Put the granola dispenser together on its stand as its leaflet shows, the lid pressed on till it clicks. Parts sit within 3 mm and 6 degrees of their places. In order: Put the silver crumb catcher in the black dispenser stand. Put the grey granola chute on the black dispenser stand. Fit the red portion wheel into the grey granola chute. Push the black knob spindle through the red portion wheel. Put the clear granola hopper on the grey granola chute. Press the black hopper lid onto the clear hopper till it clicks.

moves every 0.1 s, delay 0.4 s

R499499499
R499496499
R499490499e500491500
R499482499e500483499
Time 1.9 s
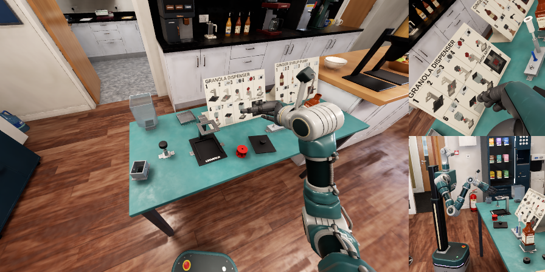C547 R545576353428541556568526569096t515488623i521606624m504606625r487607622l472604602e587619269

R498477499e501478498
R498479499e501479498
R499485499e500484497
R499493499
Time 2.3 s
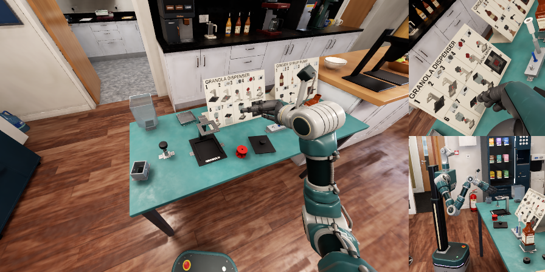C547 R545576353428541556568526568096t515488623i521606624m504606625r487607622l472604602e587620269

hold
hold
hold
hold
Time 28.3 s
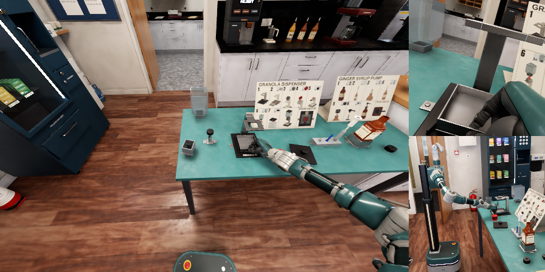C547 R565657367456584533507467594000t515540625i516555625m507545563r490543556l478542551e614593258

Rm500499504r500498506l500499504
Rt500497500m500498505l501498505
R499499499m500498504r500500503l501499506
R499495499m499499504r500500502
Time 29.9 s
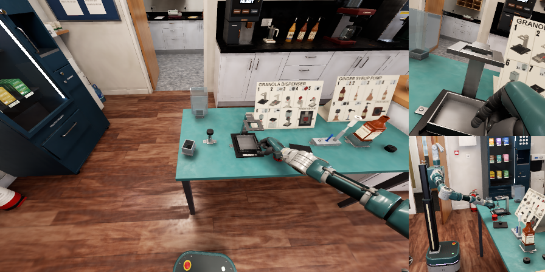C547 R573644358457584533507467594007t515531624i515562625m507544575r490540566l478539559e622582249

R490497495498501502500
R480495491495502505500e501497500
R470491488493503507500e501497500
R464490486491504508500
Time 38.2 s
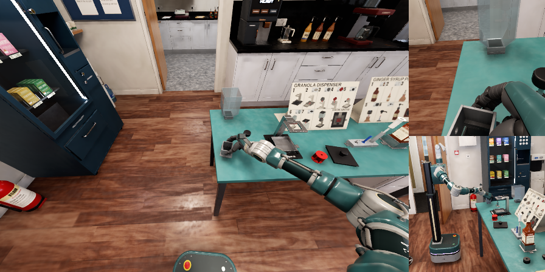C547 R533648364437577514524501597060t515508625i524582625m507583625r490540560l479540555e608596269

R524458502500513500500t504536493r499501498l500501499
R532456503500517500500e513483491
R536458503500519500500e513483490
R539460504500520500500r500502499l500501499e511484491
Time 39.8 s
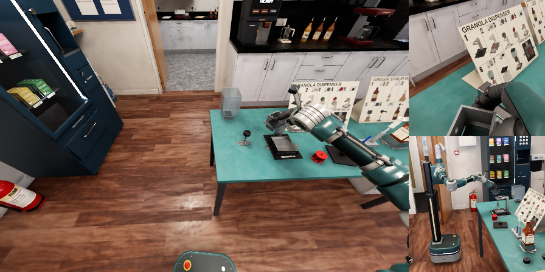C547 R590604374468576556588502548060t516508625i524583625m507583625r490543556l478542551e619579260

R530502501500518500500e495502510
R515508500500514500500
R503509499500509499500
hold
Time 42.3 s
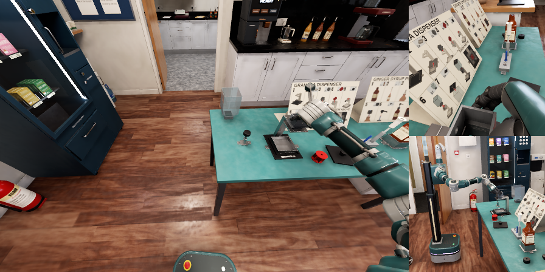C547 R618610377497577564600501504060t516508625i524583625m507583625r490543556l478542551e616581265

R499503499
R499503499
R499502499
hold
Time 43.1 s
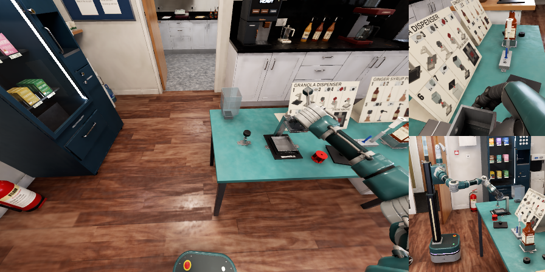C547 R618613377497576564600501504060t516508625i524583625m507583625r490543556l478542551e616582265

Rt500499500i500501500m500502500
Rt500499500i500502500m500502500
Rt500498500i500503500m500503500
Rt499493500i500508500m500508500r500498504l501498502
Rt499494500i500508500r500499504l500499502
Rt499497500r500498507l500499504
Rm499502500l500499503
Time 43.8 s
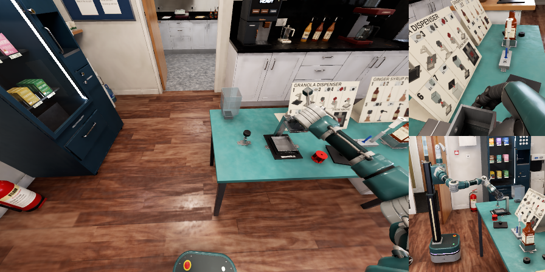C547 R618614377497577564600501504065t516505625i524585625m507585625r490543556l478542551e616582265

R499497498i499500500r500500504l501497504
R499493496t500501500r500500502l501498503
R499488494r500500502l501500504
R499484492
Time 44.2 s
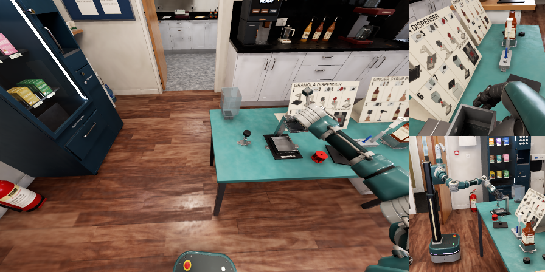C547 R618614377497577564600501504079t515499625i524593625m507593625r490541560l478541553e616582265

R499479490r500500502l500500502
R499473488
R500471487e507486492
R499475488
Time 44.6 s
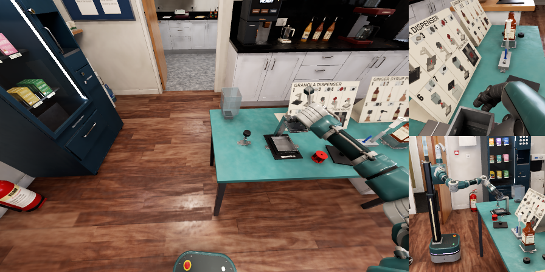C547 R618612376497577564600501504079t515500625i524593625m506593625r490541564l479539558e616581264

R499483492
hold
R499498499
hold
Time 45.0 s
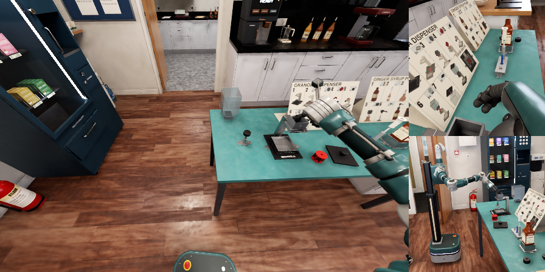C547 R618602372497577564600501504078t515500625i523593625m506593625r490541566l479539560e619578261

hold
Ri500501500m500499500
Rt500497500i498504500m499486497
Rt500493500i495508500m499462481
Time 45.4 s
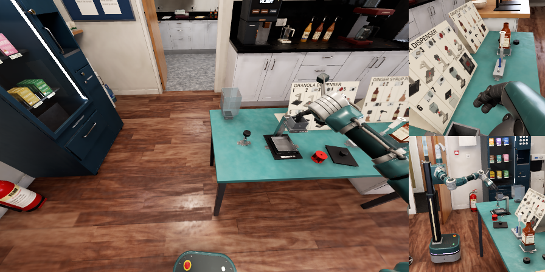C547 R618598370497577564600501504078t515500625i523593625m506594625r490541566l479539560e620576260

Rt500490499i493510499m500456463
Rt500491498i494507498m501469458
Rm501487472
hold
Rm500498493
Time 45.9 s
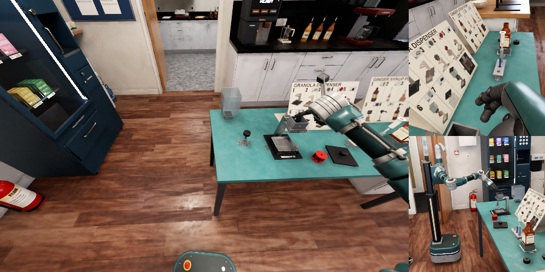C547 R618598370497577564600501504073t515495625i520601626m505565614r490541566l479539560e620576260

hold
Rm500500497
R500500498499498498500t500510502i500495501
R503502495497495496500t500516502i500489501
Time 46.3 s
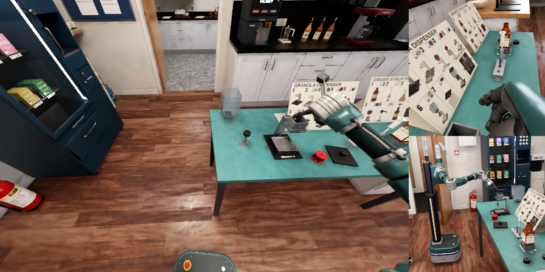C547 R618598370497577564600501504070t515488623i515603625m506544579r490541566l479539560e620576260

R506504490495492493500t500516501i500489500
R509506487493490490500t500511500
R509508486491488488500t499510499i499493499
R510509486491487487500t499512500i499489500
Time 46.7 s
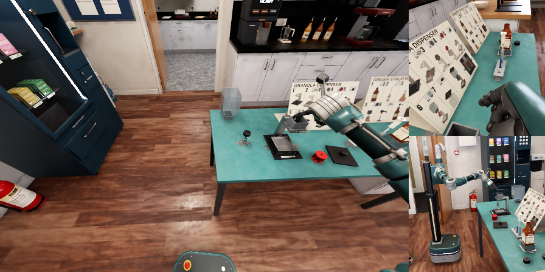C547 R619598370497577563600499506063t515493624i515599626m506544574r490541566l479539560e620576260

R510510487491486487500t500513500i500488500
R510510487491487487500t500511500i500488500
R510511488491487488500t500509500i500488500
R509512489491487488500t500508500i500488500
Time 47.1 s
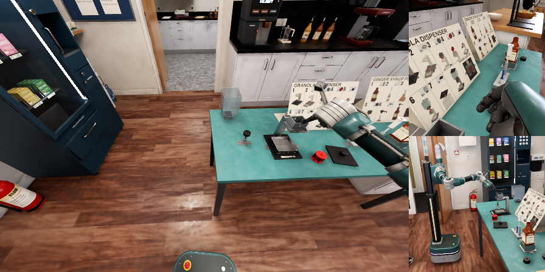C547 R623602365500584554597487521041t515509624i515587625m506544575r490541566l479539560e622574255

R509512490491487488500t500509500i500488500
R508514491491487487500t500509500i500494500
R509514492491487487500t500504500i500494500
R509515493491487488500t500504500
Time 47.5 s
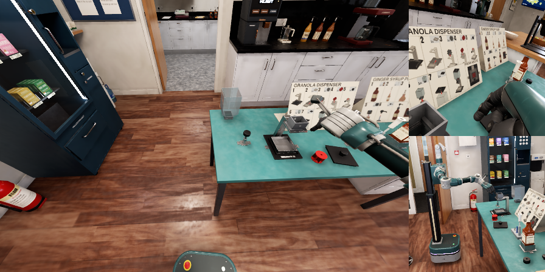C547 R627607360506590544587474542020t515522624i515572626m506544574r490541566l479539560e624572248

R509515493491487488500t501505498i501492498m500500499r500500499l500500499
R508516493491487488500t500502500i500499500m501500500r500499500
R507517494491487488500i500501500m501500500
R508517496491487487500m500500501
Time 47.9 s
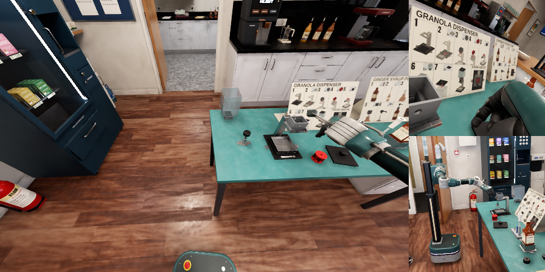C547 R632613356515593533572466561007t515531625i515562626m506544574r490541566l479539560e626570244

R508517496491487487500m499500500l500500501
R507518496491487488500
R506518496491487488500
R506518497491487488500
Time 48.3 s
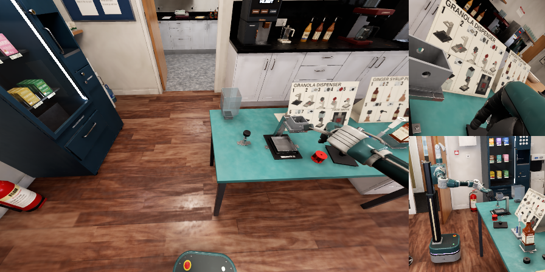C547 R636620354526593525553465577004t515533624i516560625m507544574r490540566l478539559e626570241

R505517498492487488500r500501500
R505517498492487487500
R504517498491486487500
R504518499491487488500
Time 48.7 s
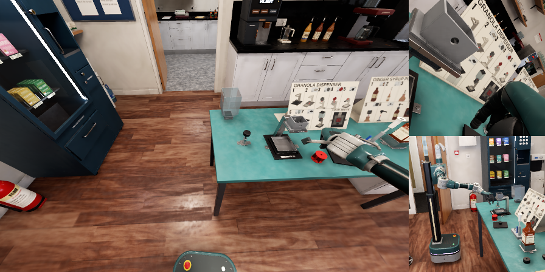C547 R640628353538591519531469590004t515533625i516560625m506544574r490540566l478539560e626571241

R504517499491487488500
R503517499491487487500
R503517500491487487500
R502518500491487488500
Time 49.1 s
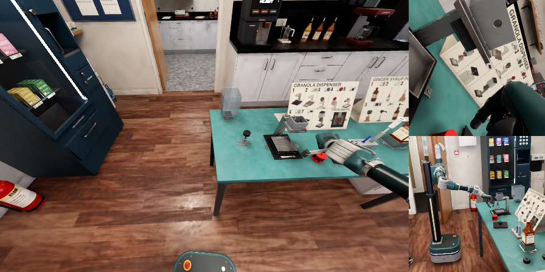C547 R643635352550585516508477597004t515533625i516560625m506544574r490540566l478539560e626572242

R502515500492488489500e498502509
R501511500494491491500
R500506500496494494500
R499504499
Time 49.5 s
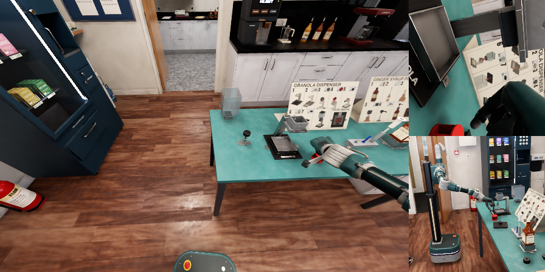C547 R645643352562577516486490599004t515533625i516560625m506544574r490541566l478539560e625574244

hold
R499499499500500500500
hold
hold
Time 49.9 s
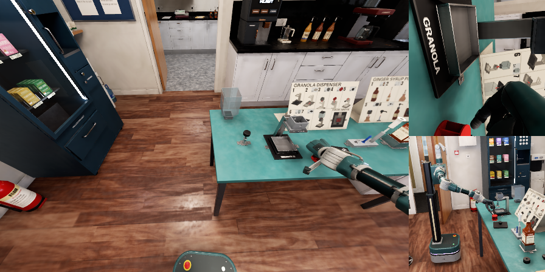C547 R646647353568571518474500597004t515533625i516560625m506544574r490541566l478539560e624575246

R500505500
R502513501
R503520502
R505522503
R506520503
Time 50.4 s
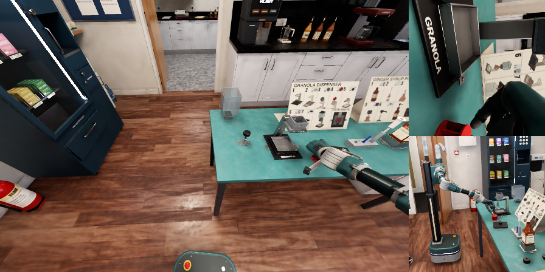C547 R646647353568571518474500597004t515533625i516560625m506544574r490541566l478539560e624575247

R508515502
R507509501
R505505500
R502502500
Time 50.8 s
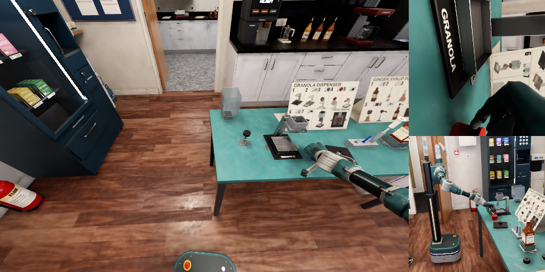C547 R648656354568571518474501597004t515533625i516560625m506544574r490541566l478539560e623579249

hold
hold
hold
Rt500506500i500496500
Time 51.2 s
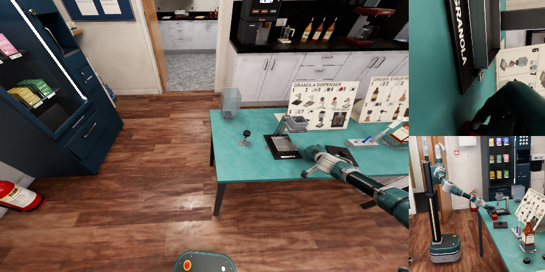C547 R651660355568571518474500597004t515533625i516560625m506544574r490541566l478539560e621582252

hold
Rt500506500i500495500
Rt500506500i501495500
Rt500505500i501495500
Rt500502499i500497499
Rt501508497i501492497m500500499r500500499l501500499
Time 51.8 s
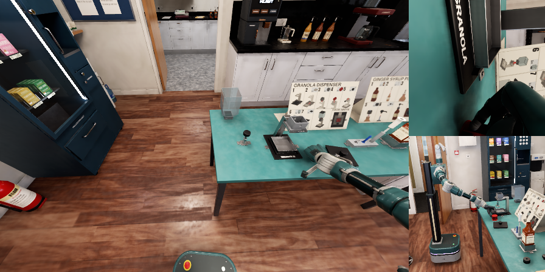C547 R651660355568571518474500597000t515537625i516558625m506544574r490541566l478539560e621582252

Rt501515494i502487494m500500497r500500497l501500497
Rt502518493i503484493
Rm500500497r500500497l501500497
Rt502518493m501500497r500500497l501501497
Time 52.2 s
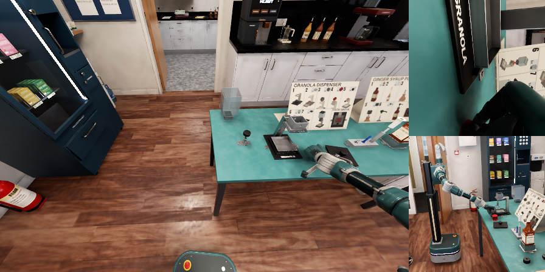C547 R651660355568571518474500597000t515540625i516555626m506544574r490541566l478539560e621582252

Ri503484493m501500497
Rm500500497r500500497l500500498
Rt502517493m500500497r500500497l500500498
hold
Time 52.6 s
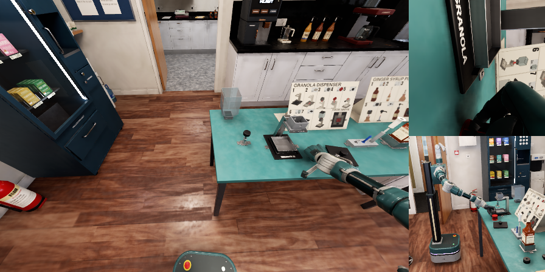C547 R651660355568571518474500597000t515541624i516553625m506544571r490540563l479539557e621582252

R499495499m500500497r500501497l500501498
R499487499
R499475500502502502500
R498466502506506506500m500501498r499501499l500501499
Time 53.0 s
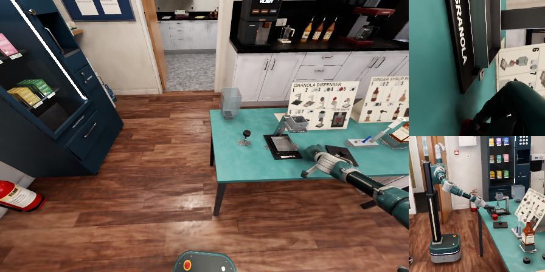C547 R651660355568571518474500597000t515542624i517553625m506544567r491540559l479539554e621582252

R496463504508510509500
R495465505510512511500
R495467505510513511500t503517493r500501499l500501499
R496469504510513512500
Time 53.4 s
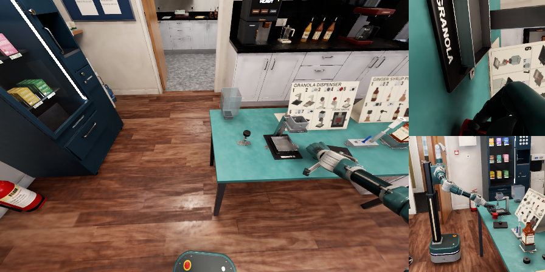C547 R651653355567572518476498597000t515542624i517553625m506544565r491541557l479540552e622579251

R496468505510513512500
R496469505511513511500
R495469505511513511500e501494500
R495469505510513511500e501493501
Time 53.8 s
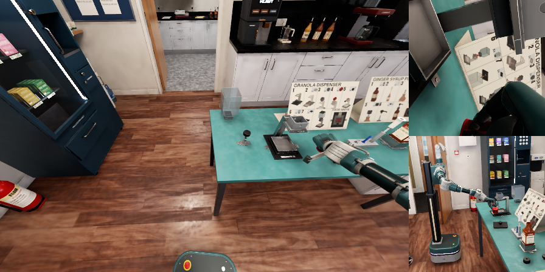C547 R649640357558579517494483598000t515542624i517554625m506545563r490542556l478542551e624576248

R495468505510513511500
R495470505510513511500
R495470505511513511500
R494471505511513511500
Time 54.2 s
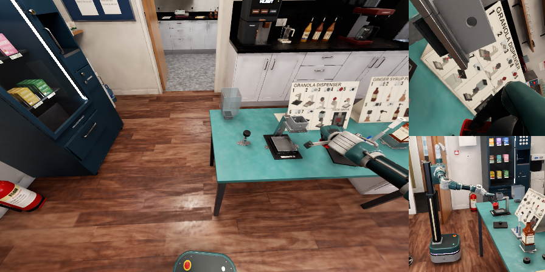C547 R647628360548586520516469594000t515542624i517554625m506545563r490542556l478542551e624573246

R493471504510513511500
R492472505510513512500
R492473505510513512500
R491474505510513511500
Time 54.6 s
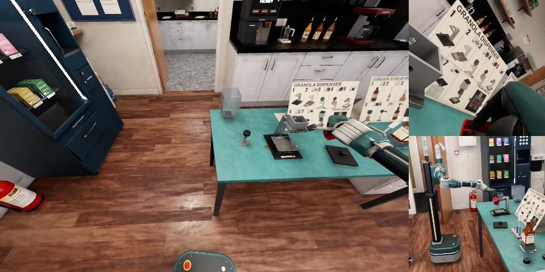C547 R645615363538589525539460583000t515542624i517554625m506545563r490542556l478542551e625571247

R490475505510513511500
R488476506511513511500
R486479507511513511500
R485482507510513511500
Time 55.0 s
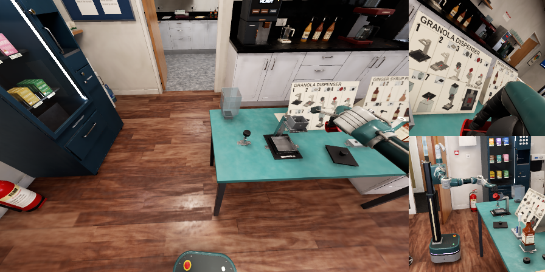C547 R642604365528591532560458568000t515542624i517554625m506545563r490542556l478542551e624571249

R483487508510513511500e494502516
R483489507510513511500
R482492507510513511500
R482494507510513512500
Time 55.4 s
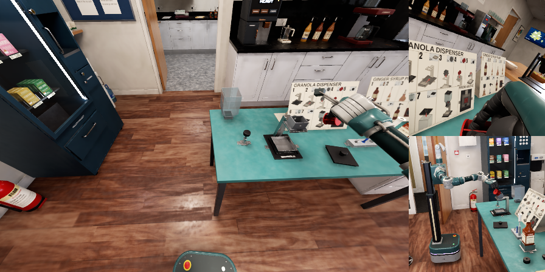C547 R637595368520589541578460549000t515542624i517554625m506545563r490542556l478542551e623572253

R482497508510513512500
R482499508510513511500t504517493
R481500508510513511500
R481501507510513511500
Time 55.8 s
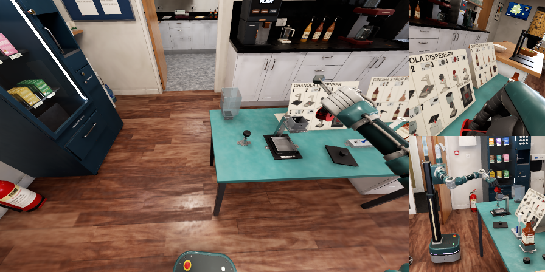C547 R631592372514585550591469528000t515542624i517554625m506545563r490542556l478542551e620573260

R482503507510513511500
R484506506510513511500
R487508504509511510500
R492511501507509508500e495506505
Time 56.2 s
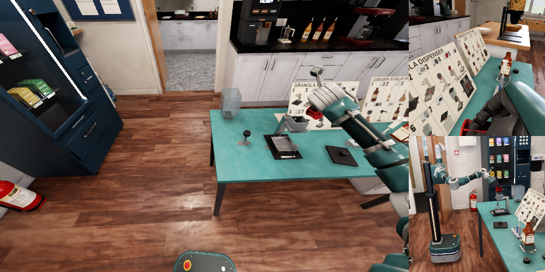C547 R623591376510579560598482506000t515542624i517554625m506545563r490542556l478542551e616577266

R497509500505506505500
hold
R499500499
hold
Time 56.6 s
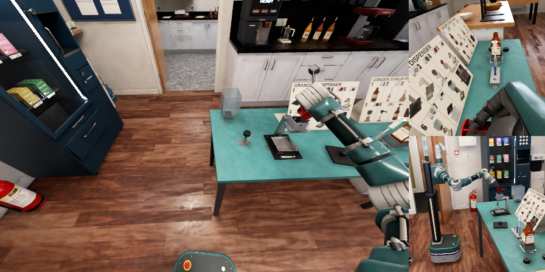C547 R618594379510572568599498488000t515542624i517554625m506545563r490542556l478542551e612581272

hold
R498500499500499500500
R498501499499497500500
R498502499499495500500
R498502498498494500500
R498503498
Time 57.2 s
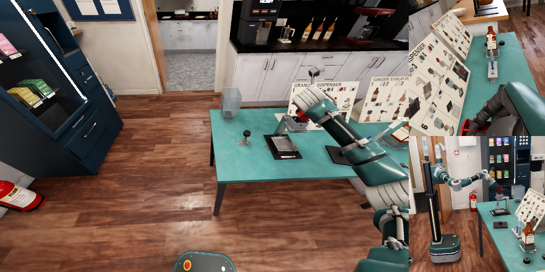C547 R618596379510570570599501484000t515542624i517554625m506545563r490542556l478542551e612582272

R498503499
R498504500500499500500
R498505499
R499505499
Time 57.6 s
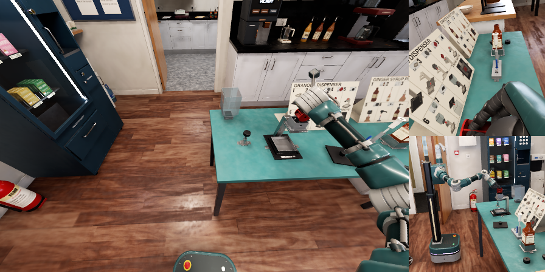C547 R617597379506572569600501491000t515542624i517554625m506545563r490542556l478542551e613582271

R499505499
R499505499
R499505499
R499505499
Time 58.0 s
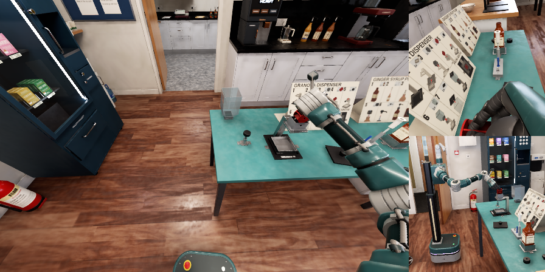C547 R617599379505572569600501492000t515542624i517554625m506545563r490542556l478542551e613582270

R499505499
R499505499
R499505499
R498505499
